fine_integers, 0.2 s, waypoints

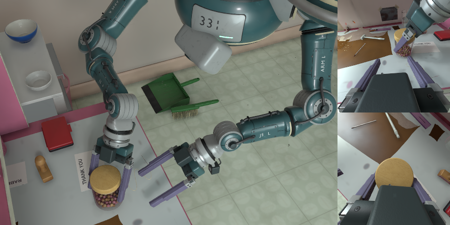R 454 -156 50, 48 -4 -87, -7 -100 0, 75. L 419 -54 74, 57 -65 -50, -75 -66 0, 80. Camera 863 155 869, -64 -23 -73, -36 93 2
45398,-15641,4964,30180,-1108,7829,7453,41907,-5378,7439,22003,-9919,12677,8000

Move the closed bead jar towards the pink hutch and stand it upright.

46555,-17479,7078,30151,-1113,7862,6457,41909,-5381,7442,22007,-9922,12683,8000
